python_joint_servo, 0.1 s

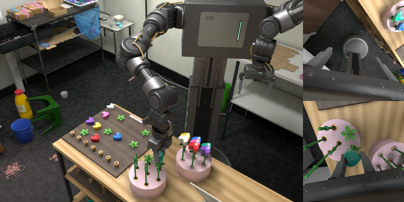R joints 88 24 -109 70 -71 5 77, 609 -257 149, 0 0 -100, -87 50 0, 37. L joints 127 14 -121 136 -51 11 -153, 365 130 321, 0 0 -100, 0 -100 0, 110. Torso joints 895. Camera 1430 -232 1043, -80 -6 -60, -8 100 0
right.servo_j([1.542, 0.413, -1.910, 1.215, -1.236, 0.094, 1.343])
right.gripper.move(0.037)
left.servo_j([2.217, 0.244, -2.106, 2.380, -0.888, 0.200, -2.678])
left.gripper.move(0.110)
torso.move(0.895)

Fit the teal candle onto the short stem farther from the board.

right.servo_j([1.536, 0.411, -1.911, 1.211, -1.231, 0.092, 1.341])
right.gripper.move(0.031)
